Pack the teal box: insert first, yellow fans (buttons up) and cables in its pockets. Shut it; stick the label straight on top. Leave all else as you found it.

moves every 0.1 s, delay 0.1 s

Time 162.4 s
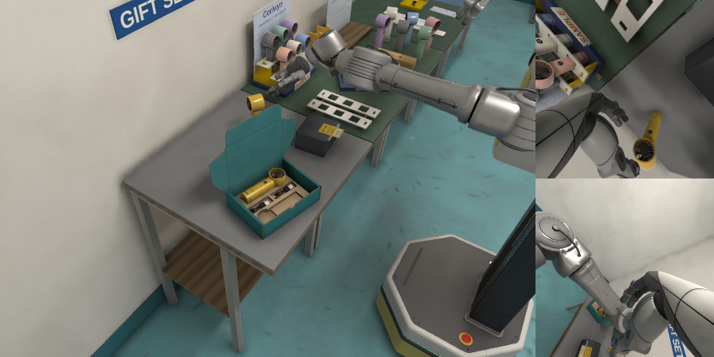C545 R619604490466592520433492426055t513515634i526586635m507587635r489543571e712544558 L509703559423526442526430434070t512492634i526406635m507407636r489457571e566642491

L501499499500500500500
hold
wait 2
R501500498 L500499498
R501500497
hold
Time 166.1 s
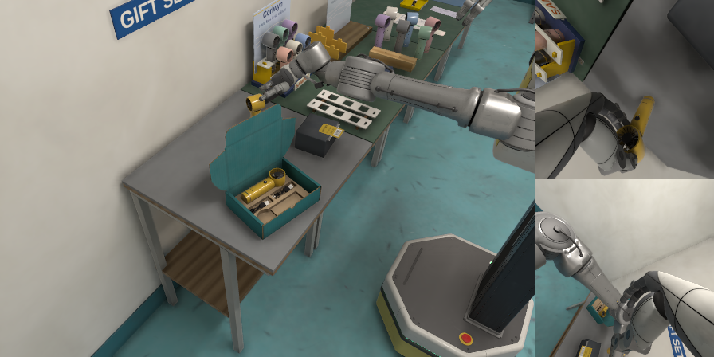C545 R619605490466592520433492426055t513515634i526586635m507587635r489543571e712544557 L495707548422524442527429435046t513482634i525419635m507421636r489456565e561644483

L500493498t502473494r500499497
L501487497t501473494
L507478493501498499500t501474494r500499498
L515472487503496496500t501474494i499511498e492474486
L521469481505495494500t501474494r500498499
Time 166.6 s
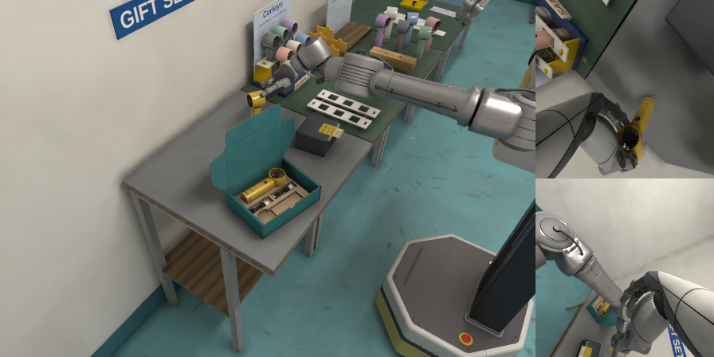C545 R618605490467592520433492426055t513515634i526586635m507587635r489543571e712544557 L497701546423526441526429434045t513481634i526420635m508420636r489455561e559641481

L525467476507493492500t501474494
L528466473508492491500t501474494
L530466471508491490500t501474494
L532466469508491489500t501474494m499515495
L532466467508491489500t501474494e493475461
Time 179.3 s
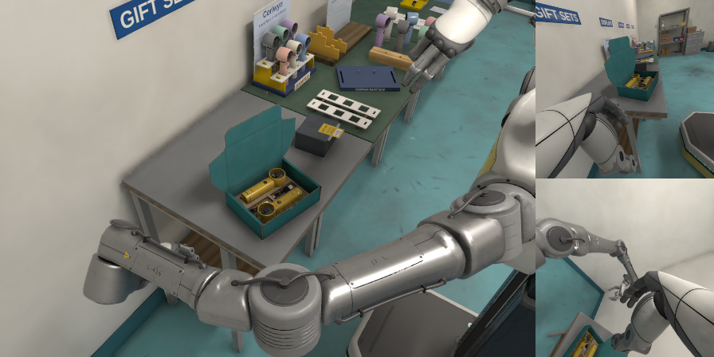C545 R573605422467592521433492427055t513515634i526586635m507587635r489543571e667544490 L457708378541591501494504400056t513485634i526414636m507413635r489457571e509638323

Rt499492501i500510502m500505501r500499509
Rt497483501i499518501m500514501r499502531
Rt497479499i499518499m500521500r498534555
Rt497483498i499515498m500520499r498564550
Ri500509498r501561527
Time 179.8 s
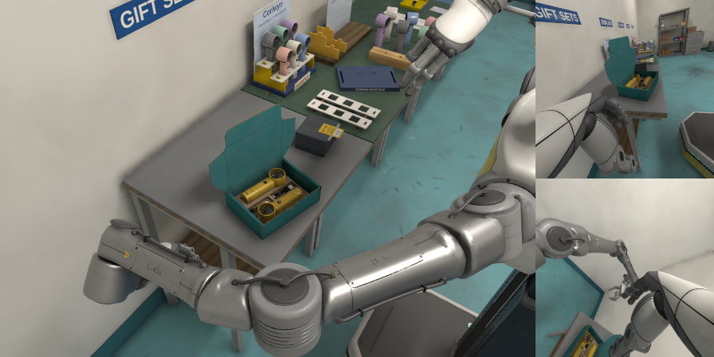C545 R573605422467592521433492427093t510496634i525606636m507604636r488558618e667544490 L457708378541591501494504400056t513485634i526414636m507413635r489457571e509638323

Rr502533506
Rr501516498
hold
Lt500501500i500498500m500499500
Lt499508501i499490502m500494501r500501509
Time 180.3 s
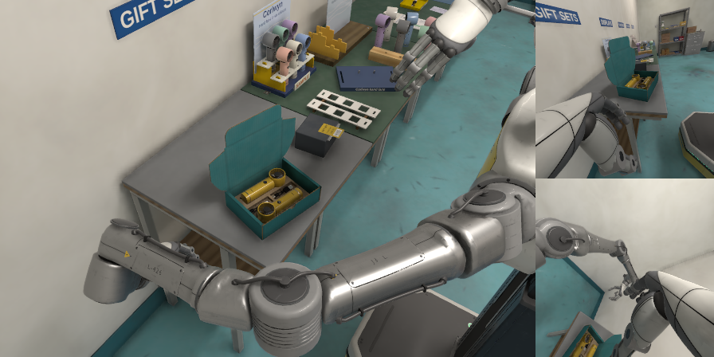C545 R573605422467592521433492427104t509490633i525610636m507612635r489611632e667544490 L457708378541591501494504400056t513485634i526414636m507413635r489457571e509638323

Lt497516501i499483501m500486501r499498531
Lt497521499i499483500m500479500r497466555
Lt497517498i499485498m500480500r498436550
Li500490498m500488499r499440527
Lr502461504
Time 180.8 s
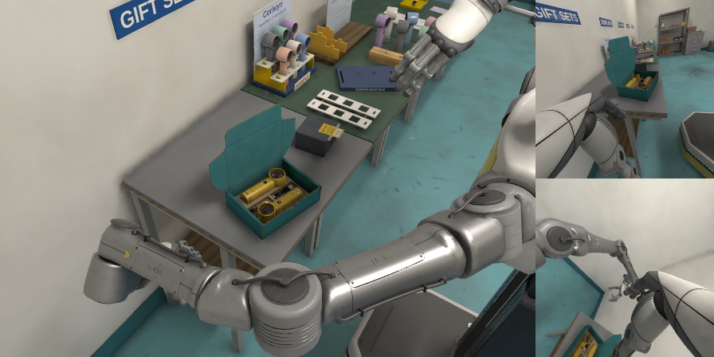C545 R573605422467592521433492427104t509490633i525610636m507612635r489613631e667544490 L457708378541591501494503400102t509508634i525390636m507390636r487413632e509638323

Lr502484498
Rt500503501i500502500r500499500 Lt500498501i500501500m500501500r501497499
R498505506500498500500t501506501i500499500m500496500r500496500 L502497504501503501500t501494501i500504501m500504500r500505499
R493513513501496500500t501509501i500494500m500493500r500492500 L504495509503506503500t501491500i500507500m500508500r500510500
R487523524502493500500t502510500i500491500m500490500r500490500 L505493516504510505500t502490500i500509500m500510500r500511500
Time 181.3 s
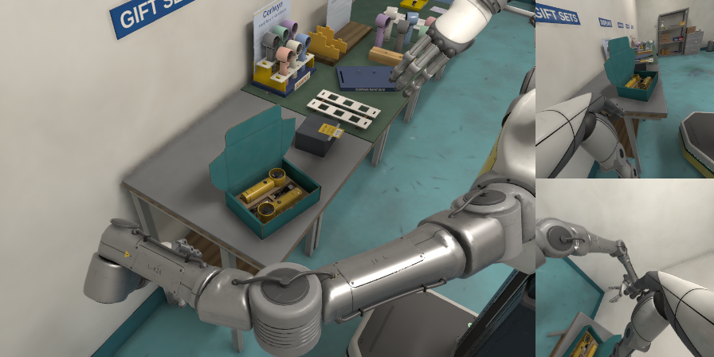C545 R572605423466592520433492426103t509492634i525610635m507612635r489612631e666545491 L457707378540591501493504400103t509508634i525389635m507389635r489391631e509638324

R483530531502490500500t502509500i500490500m500489500r500489500 L506490521506514506500t501493500i500510500m500511500r500511500
R481533535503489500500t502509500i500490500m500489500r500490500 L506489524507516506500i500510500m500510500r500511500
R481534536503489500500t502509500i500490500m500489500r500490500 L507489524507516507500t500498498i500511500m500511500r500510500
R481534534503489500500t502510500i500489500m500489500r500489500 L508489523507516507500t501495500i500511500m500511500r500510500
R481533533503489501500t502510500i500489500m500489500r500489500 L507489522507515507500t501491500i500511500m500511500r500511500
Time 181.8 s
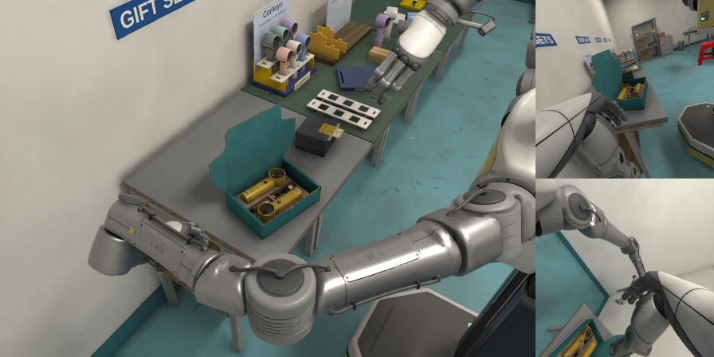C545 R561623441463591518449496414068t512509634i525593636m507593635r489594631e650557513 L459703390529596502464513407074t511497634i525407635m507407635r489410631e507639329

R481533534503489501500t502510500i500489500m500489500r500489500 L507489522507515506500t502490500i500511500m500511500r500510500e494499517
R481534535502489500500t502509500i500494500m500493500r500494500 L507489523507516506500t502489500i500506500m500505500r500505500
R480535535502489500500t500503500i500495500m500495500r500495500 L507489523507516507500t502489500i500505500m500505500r500503500
R480534535503489500500t500502500i500496500m500496500r500496500 L507489523507516507500t501493500i500501500m500501500
R480533534503489500500t500499500i500498500m500499500 L507489522507516507500t500489499i499509499m500505499
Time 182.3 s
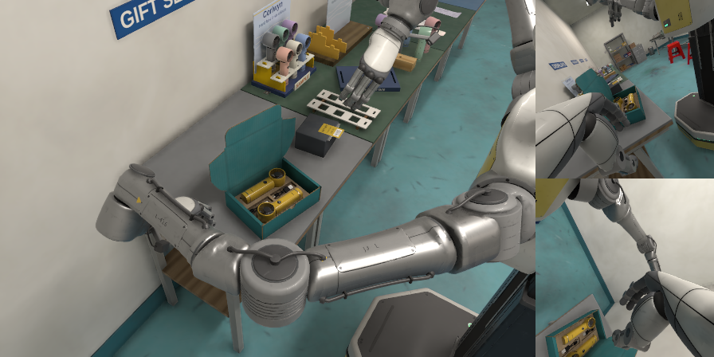C545 R549642459459590514468500405043t514521634i525580636m506580636r489581631e638578531 L462698403518598508437518424046t513481634i525420636m507419635r489421631e504638336

R480533534503489500500t501511498i500493499m500497499 L507489522507515507500t500501500i500502500m500502500
R480534534503489500500t500501500i500499500m500499500 L507490523506515507500t500499500i500501500m500502500
R480534534503489501500t500504500i500497500m500498500 L507489523507516507500t500493499i500503499m500502500
R480534534503489501500t499497501i500503500m500500501 L507489523507516506500t500501500i500499500m500500501
R481534535503489500500 L506489522507516506500t500500501m500499500e496498523
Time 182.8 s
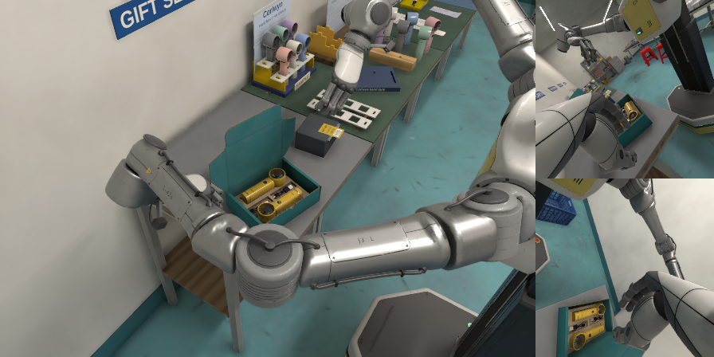C545 R538660477457590510488505401035t514525634i525576636m506577635r489579631e630600542 L464693415509598517416517448034t515474633i525425635m507423635r489421631e502638344

R480533534503489500500i500502500m500501500 L506490522507516507500m500499500
R480533534503489501500 L507490522507516507500
R483529529503491501500 L507490522507516507500t500499500
R488521522503493501500 L506490523506515507500
R494511512502496501500 L506490522506515507500
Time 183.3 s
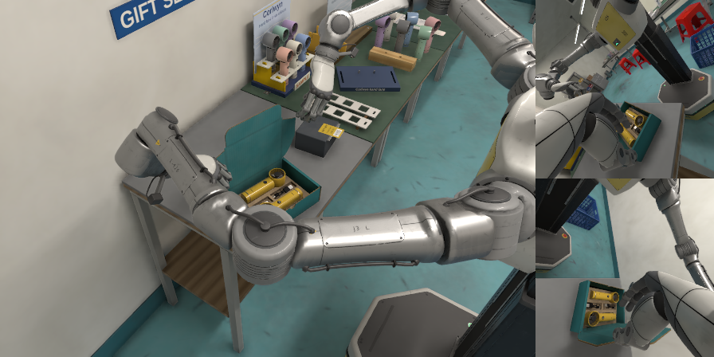C545 R527677494455589505508510401038t514524634i525578635m506578635r489578631e623616545 L466688428504596527403510477038t514476635i525422635m507422635r489421631e501637353

R499503504 L507489522507516507500
R501500500500500500500 L507489521507516507500
R502499500 L506490522507516507500e499496526
L506490522507516507500
L506490522507515507500
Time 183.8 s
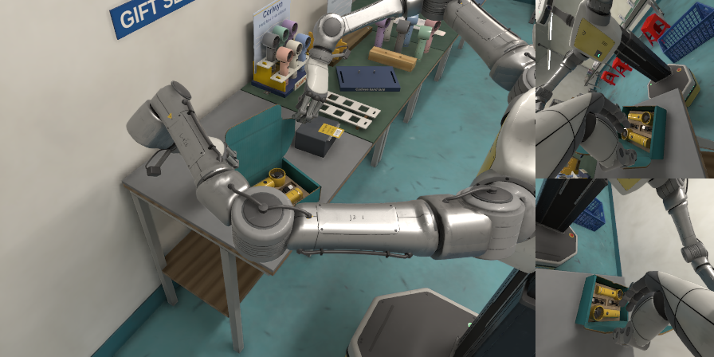C545 R526680496455589505510510401038t514524634i525578635m506578635r489578631e622618545 L469683440501592538400498507038t514476634i525422635m507422635r489421631e500636363

R501498499 L505491519506513506500
L504494514504510504500
L503495508503506503500
L502497503
hold
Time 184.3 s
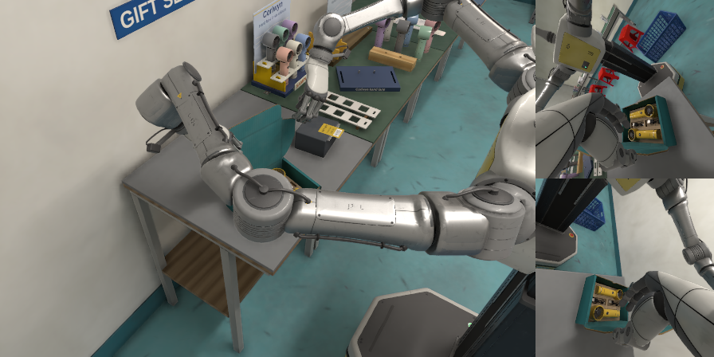C545 R526679496455589505510510401038t514524634i525578635m506578635r489578631e622617545 L470679448502589546404489525038t514476634i525422635m507422635r489421631e500635369

hold
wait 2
R501499501 L501500499
L501500498
hold
hold
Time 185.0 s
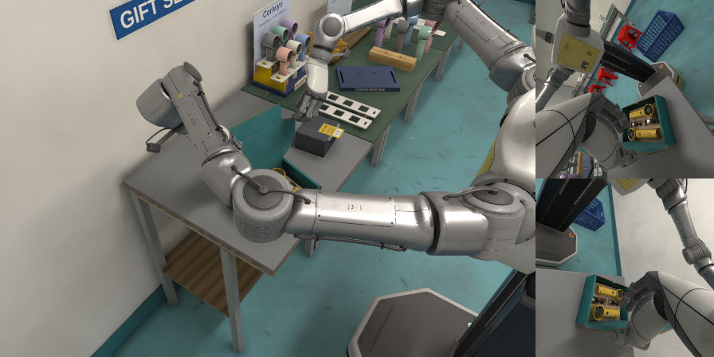C545 R526679496455589505510510401038t514524634i525578635m506578635r489578631e622617545 L470680448502589546404489525038t514476634i525422635m507422635r489421631e500635368

R496506499 L501507503
R491514498501500500500 L501515507499500499500
R489519498 L501520509
R490518499 L501520509
R492518499500500500500 L502518509
